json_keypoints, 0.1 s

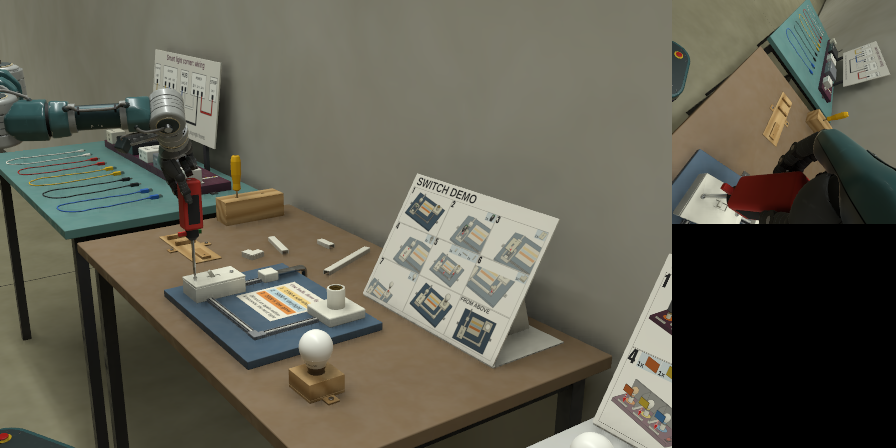R 114 -630 234, 23 -23 -94, 59 81 -6, 36, tips 18 17 124, 23 67 126, 5 68 125, -10 43 56, -22 42 50. Base. Camera -1173 -1685 688, 84 45 -31, 47 -88 -1
{"arm": {"points": [85.7, -601.8, 346.9, 97.5, -652.4, 235.2, 130.1, -607.5, 232.1], "thumb": [18.3, 17.1, 124.4], "index": [23.4, 67.1, 126.1], "middle": [5.2, 68.2, 125.4], "ring": [-9.8, 42.7, 55.8], "little": [-22.1, 42.3, 50.5]}, "base": [0.0, 0.0, 0.000]}

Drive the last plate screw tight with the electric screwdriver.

{"arm": {"points": [85.6, -601.1, 344.5, 102.0, -645.5, 232.4, 125.5, -613.0, 230.2], "thumb": [22.1, 65.0, 104.4], "index": [20.6, 42.9, 117.1], "middle": [5.0, 44.8, 114.3], "ring": [-10.0, 42.8, 55.7], "little": [-21.8, 42.4, 50.5]}}
